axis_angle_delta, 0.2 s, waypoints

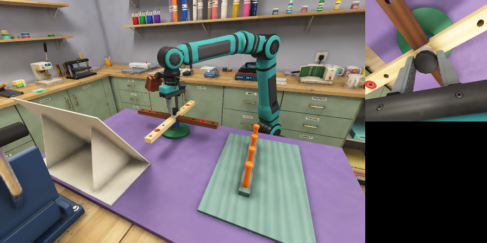R 711 -330 117, 0 0 -100, 98 -21 0, 34. Camera 1284 119 440, -72 -51 -47, -56 83 -5

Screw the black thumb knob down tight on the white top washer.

position: 0.1 0.0 -0.1; rotation: 0.00 0.00 -1.00 35.5; gripper: 2.3
